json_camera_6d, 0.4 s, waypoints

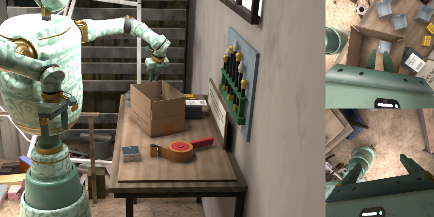R -362 83 1380, -1 93 38, -28 36 -89, 110. L -46 -152 2069, -18 73 66, 90 -14 41, 20. Base. Camera 1693, 2 -92 -38
{"right": {"position": [-0.362, 0.083, 1.380], "rotation": [0.959, 0.113, -0.262, -0.285, 0.360, -0.889], "gripper": 0.110}, "left": {"position": [-0.046, -0.152, 2.069], "rotation": [-0.393, -0.667, 0.632, 0.901, -0.144, 0.408], "gripper": 0.020}, "base": [0.000, 0.000, 0.000]}

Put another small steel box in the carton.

{"right": {"position": [-0.360, 0.031, 1.359], "rotation": [0.959, 0.112, -0.261, -0.284, 0.360, -0.889], "gripper": 0.110}, "left": {"position": [-0.046, -0.204, 2.047], "rotation": [-0.393, -0.667, 0.633, 0.901, -0.143, 0.409], "gripper": 0.020}, "base": [0.000, 0.000, 0.000]}
